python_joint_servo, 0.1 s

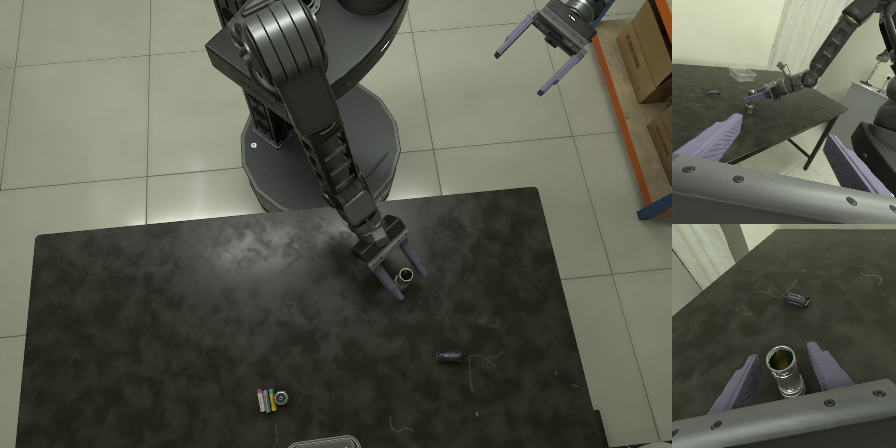R joints 7 31 -22 131 164 39 -5, 560 -350 67, 78 -10 -61, -12 -99 0, 60. L joints 65 58 67 98 4 68 84, 481 102 244, -11 -97 -22, -99 9 10, 105. Torso joints 528. Camera 562 -594 1064, -19 24 -95, 78 63 0
right.servo_j([0.114, 0.536, -0.384, 2.282, 2.869, 0.678, -0.083])
right.gripper.move(0.060)
left.servo_j([1.142, 1.014, 1.175, 1.718, 0.066, 1.184, 1.466])
left.gripper.move(0.105)
torso.move(0.528)

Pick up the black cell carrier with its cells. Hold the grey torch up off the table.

right.servo_j([0.118, 0.442, -0.371, 2.259, 2.780, 0.561, -0.053])
right.gripper.move(0.055)
left.servo_j([1.041, 1.001, 1.116, 1.734, 0.062, 1.079, 1.533])
left.gripper.move(0.070)
